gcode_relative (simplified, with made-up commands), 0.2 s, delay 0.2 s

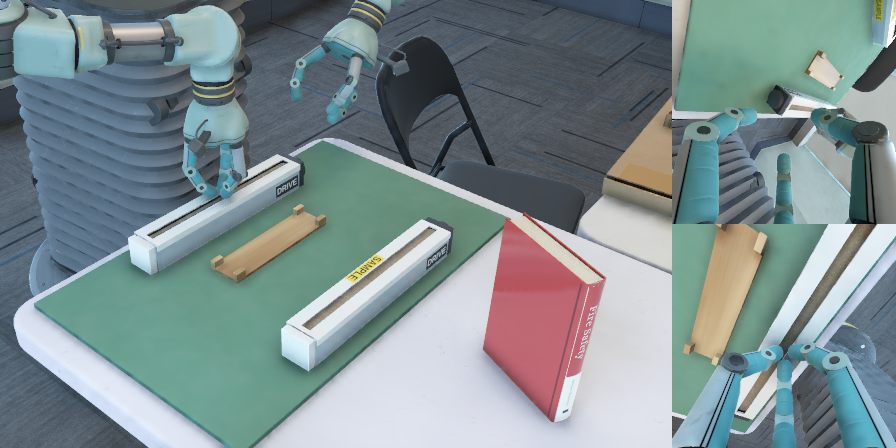R 445 -245 71, 1 0 -100, -99 10 -1, 9, tips 0 -10 147, 12 7 147, -11 7 146. L 475 -17 126, -7 -68 -73, 82 -46 35, 70, tips 0 43 147, 37 -21 147, -37 -22 147. Camera 1153 -1029 727, -44 69 -57, 83 55 2

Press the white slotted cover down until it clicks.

T1 G91 G1 X0.7 Y0.9 Z-2.3 A0.3 B0.0 C-0.1 S0.0
T1 M100 (thumb) 0.0 1.2 0.0
T1 M100 (index) -1.2 -0.1 -0.1
T1 M100 (middle) 1.2 -0.2 -0.1
T2 G91 G1 X0.0 Y0.0 Z0.0 A0.0 B0.0 C0.0 S69.6
